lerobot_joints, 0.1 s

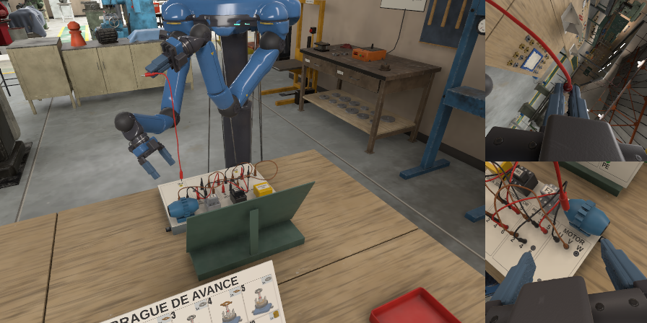R joints 6 28 88 40 -108 -70, 608 -137 214, 12 60 -79, 98 -19 0, 94. L joints -30 50 114 4 -95 109, 625 -109 593, 78 -51 -36, 47 10 88, 10. Torso joints 781. Base. Camera 1542 363 846, -84 -17 -51, -19 98 -2
{"right_j1.pos": 6.3, "right_j2.pos": 28.2, "right_j3.pos": 88.2, "right_j4.pos": 40.0, "right_j5.pos": -108.0, "right_j6.pos": -69.7, "right_grip.pos": 100, "left_j1.pos": -29.5, "left_j2.pos": 49.9, "left_j3.pos": 113.7, "left_j4.pos": 3.5, "left_j5.pos": -94.6, "left_j6.pos": 108.6, "left_grip.pos": 11, "t1.pos": 780.6, "forward.pos": 0.0, "left.pos": 0.0, "turn_left.pos": 0.0}

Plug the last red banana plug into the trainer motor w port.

{"right_j1.pos": 6.3, "right_j2.pos": 28.2, "right_j3.pos": 88.2, "right_j4.pos": 40.0, "right_j5.pos": -108.0, "right_j6.pos": -69.7, "right_grip.pos": 100, "left_j1.pos": -29.6, "left_j2.pos": 49.9, "left_j3.pos": 113.7, "left_j4.pos": 3.5, "left_j5.pos": -94.6, "left_j6.pos": 108.5, "left_grip.pos": 0, "t1.pos": 780.7, "forward.pos": 0.0, "left.pos": 0.1, "turn_left.pos": 0.0}
